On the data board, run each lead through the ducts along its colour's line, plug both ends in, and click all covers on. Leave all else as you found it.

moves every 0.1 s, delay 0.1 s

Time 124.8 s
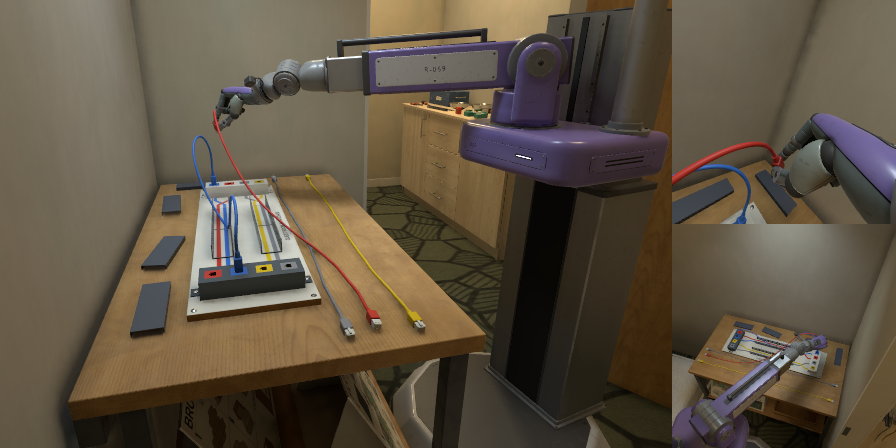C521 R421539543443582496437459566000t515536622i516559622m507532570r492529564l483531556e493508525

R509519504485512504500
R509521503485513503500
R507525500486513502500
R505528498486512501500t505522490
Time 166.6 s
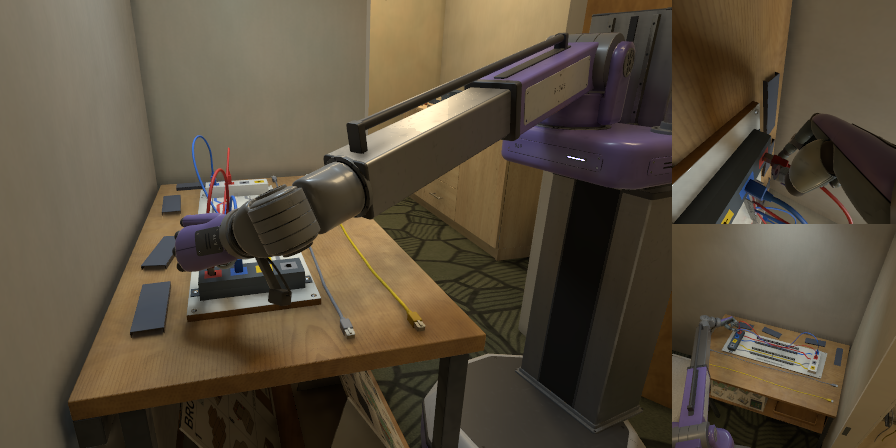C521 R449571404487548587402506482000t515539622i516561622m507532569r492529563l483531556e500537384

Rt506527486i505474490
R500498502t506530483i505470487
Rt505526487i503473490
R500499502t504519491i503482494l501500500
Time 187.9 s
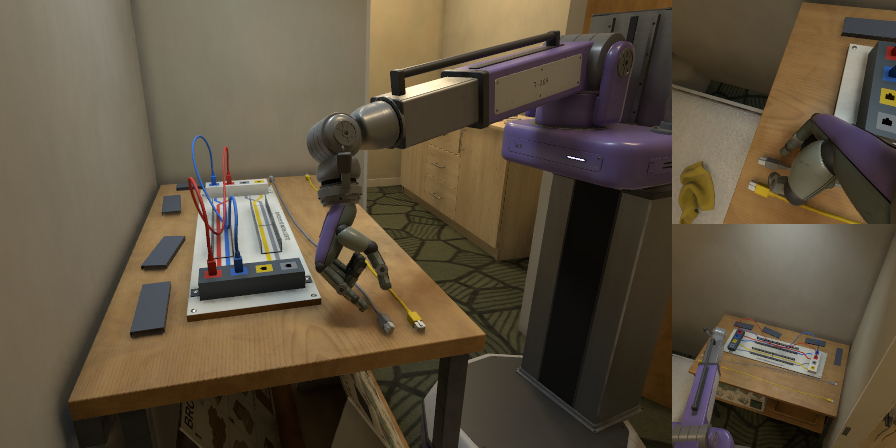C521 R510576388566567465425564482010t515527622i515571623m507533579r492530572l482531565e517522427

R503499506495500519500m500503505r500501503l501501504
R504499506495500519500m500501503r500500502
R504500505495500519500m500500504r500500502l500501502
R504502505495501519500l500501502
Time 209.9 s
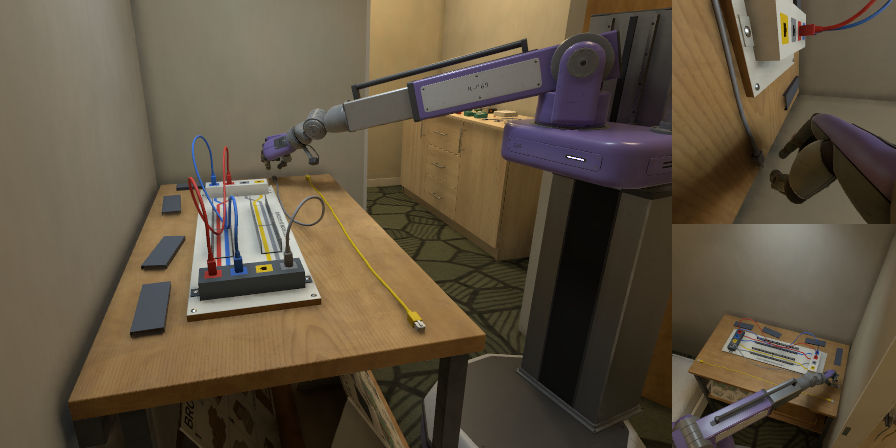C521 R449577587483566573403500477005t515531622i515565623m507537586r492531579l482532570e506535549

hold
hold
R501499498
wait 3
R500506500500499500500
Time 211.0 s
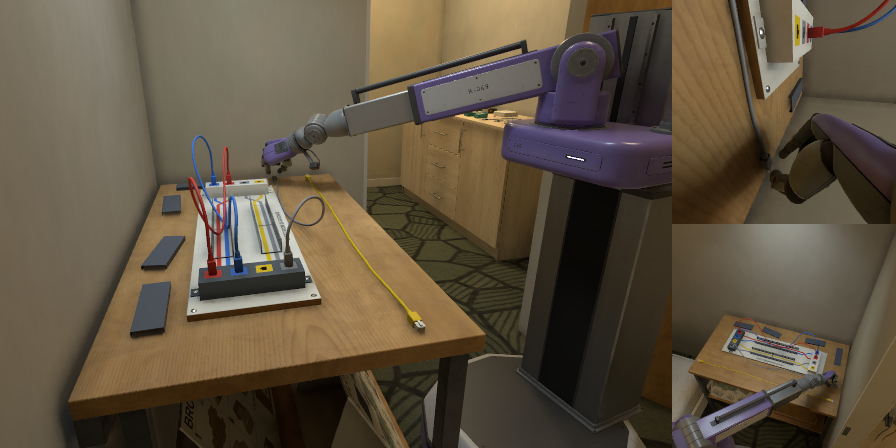C521 R449581586482566573403500475005t515531622i515565623m507537586r492531579l482532570e507538550

R501509500500499500500
hold
R501501500
hold
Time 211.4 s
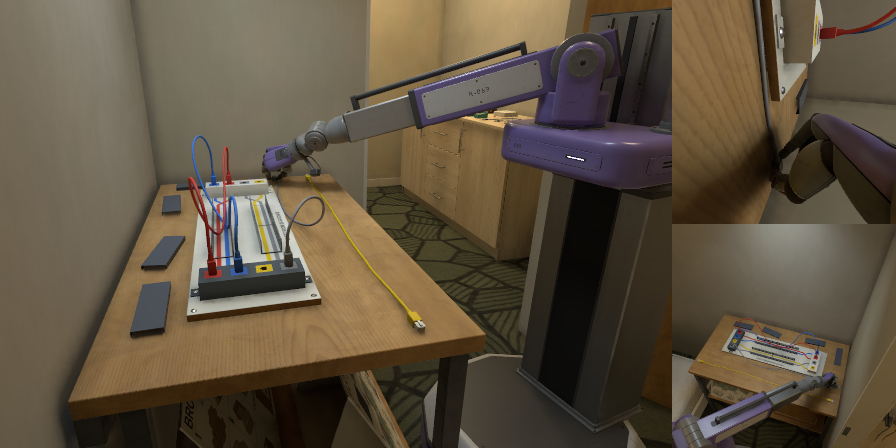C521 R449585586481566573403500474005t515531622i515565623m507537586r492531579l482532570e507542550

hold
Rt500501501i500498500
Rt500504500i500495499
hold
Rt501505500i501496499
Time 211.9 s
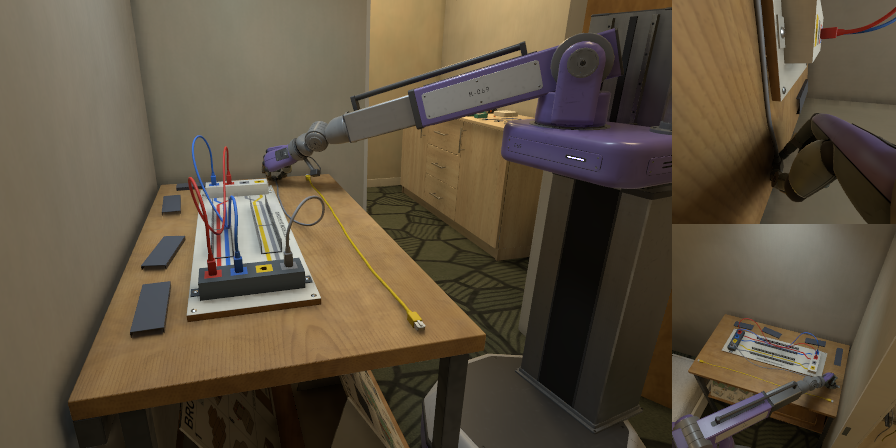C521 R449585586481566573403500474002t515533622i516562622m507537586r492531579l482532570e507542550

Ri500502500
Rt501503499m500499500r500500499
Rt501510496i501494499m500498497r500499496l501500498
Rt502516492i502485496m500498496l501499496
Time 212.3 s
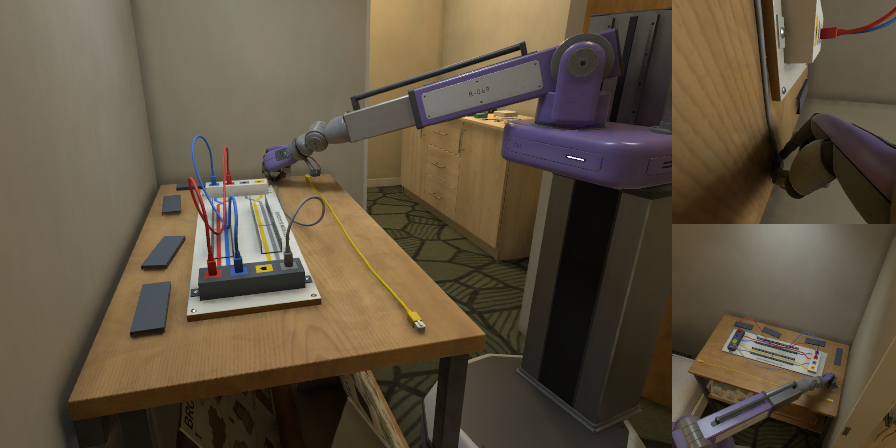C521 R449585586481566573403500474000t515536622i516563622m507536586r492531578l482532570e507542550

Rt502516493i502484496m500498496r500499496l502499496
Ri502484496m500498496r500499496l501499496
Rm500498496r500499496l501499496
Rt502516494i503482495m500499496r500499496l501499496
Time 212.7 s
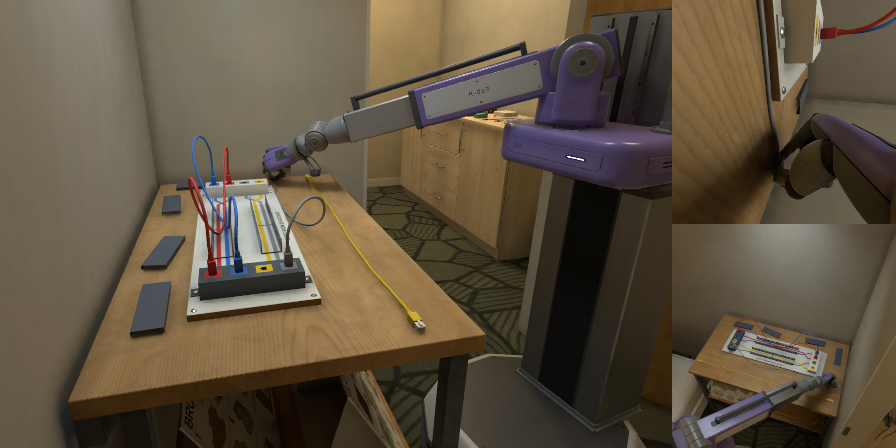C521 R449585586481566573403500474000t515538621i516562622m507534582r492530574l483531565e507542550

Rt502518493i503482494m500499496r500499496l501500496
R500497500i503483495m500499496r500499496l501500496
R499491499501500499500m500499496r500499496
R498481499501500497500m500499496r500499496l500500497
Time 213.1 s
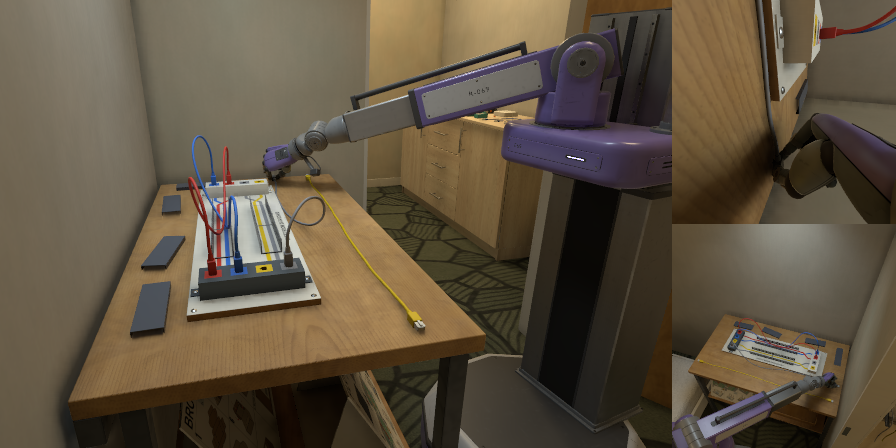C521 R449584586481566573403500474000t515538621i516561622m507532577r492529570l484531560e507542550

R497467498501500495500i502481494m500499496r500499496
R496455497502500492500
R494447496502501491500m500500497r500500497
R494444496503501491500
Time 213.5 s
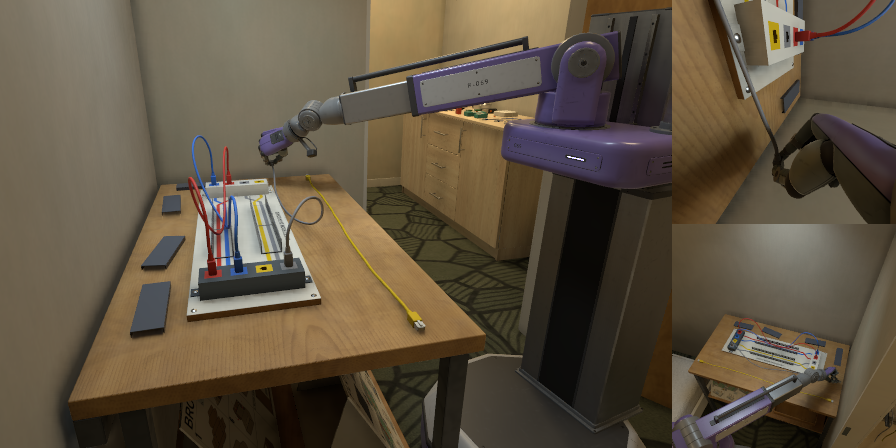C521 R447570585486565574404509474000t515538621i516561622m507531573r492528566l483530557e504530549

R494443496503500491500
R494443496503500491500m500501498r500501498
R494443496502500490500
R494443497502501490500
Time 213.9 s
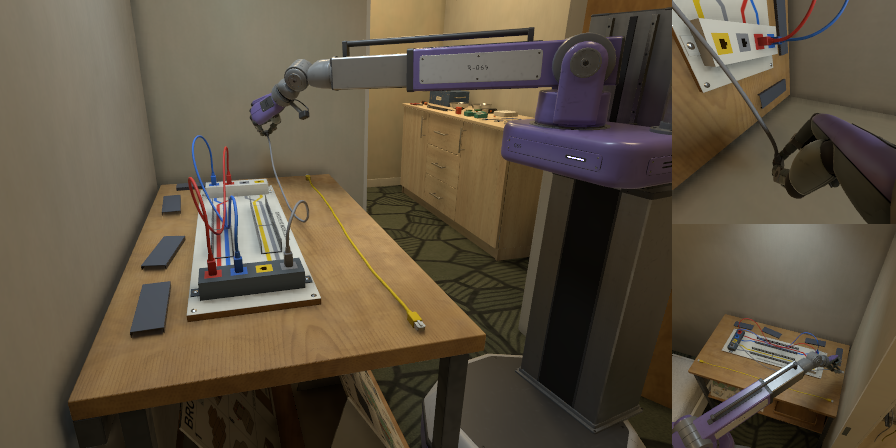C521 R445547584495564577406523475000t515538621i516561622m507532570r492528565l483531557e497508546

R494442496503501491500
R494445496503500491500
R495450497503500491500
R495457498502501493500
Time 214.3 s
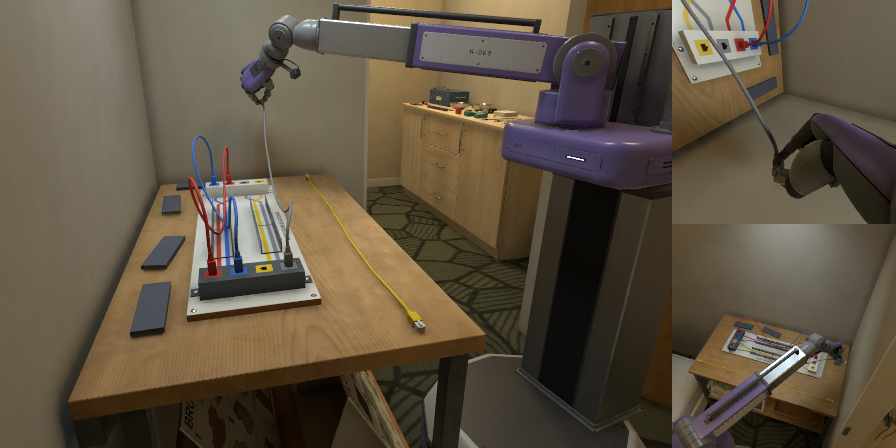C521 R443524582504561579410536476000t515538621i516561622m507533570r492529565l483531557e489486544

R497471498501501496500
R499483498501500497500
R500492499
R500497500
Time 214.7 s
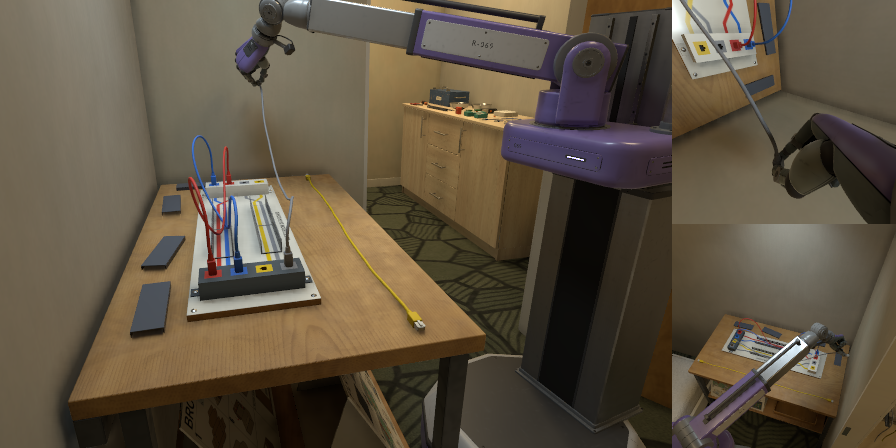C521 R441513582508560580412542478000t515538621i516561622m507533570r492529565l483531557e484474543

hold
hold
hold
hold
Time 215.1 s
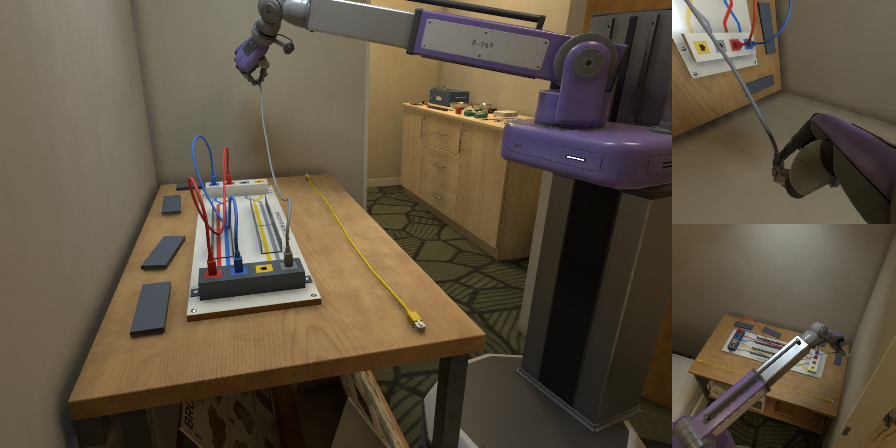C521 R441513582508559580412542478000t515538621i516561622m507533570r492529565l483531557e484473543

R501499499
R502499497 B500497500
R503499493 B499494500
R503499492 B498491500
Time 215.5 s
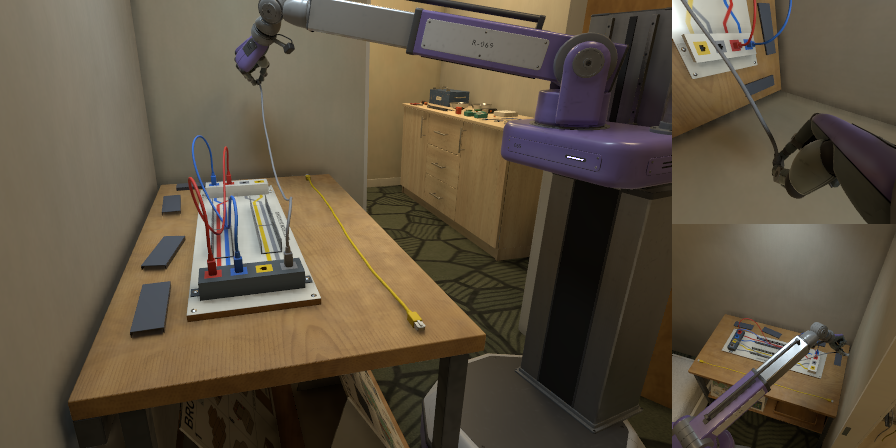C521 R441513581508559580412542478000t515538621i516561622m507533570r492529565l483531557e484473543

R503499490 B498489500
R504499488 B498487500
R504500486 B497486500
R505499485t503517493r499500498 B497485500
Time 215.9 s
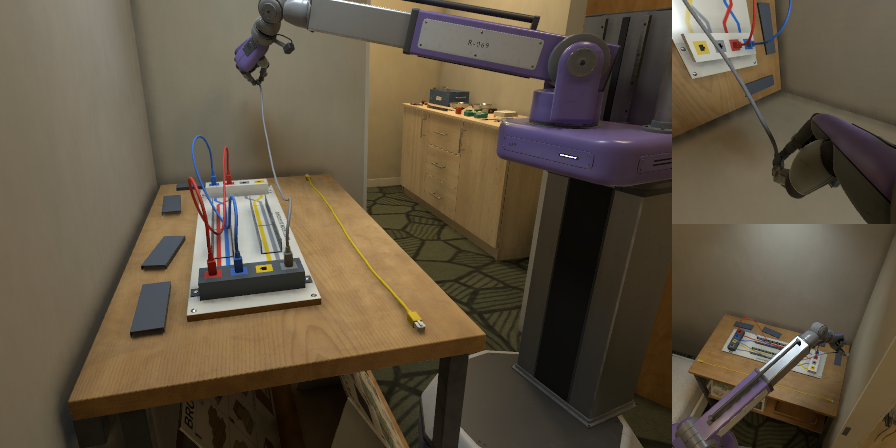C521 R441513581508559580412542478000t515538621i516561622m507533570r492529565l483531557e484473543

R505499486 B497485500
R504499487 B498486500
R503499488 B498488500
R503499490 B498490500
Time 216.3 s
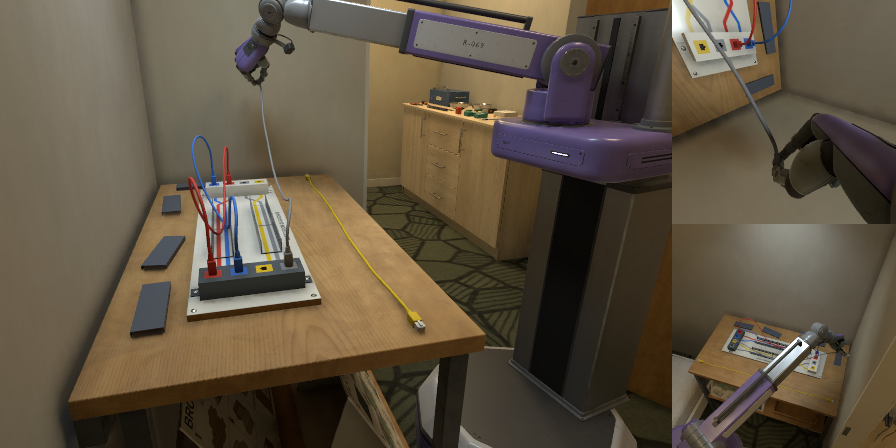C521 R441513582508559580412542478000t515538621i516561622m507533570r492528565l483531557e484473544

R503499492 B499493500
B499496500
hold
R501499499
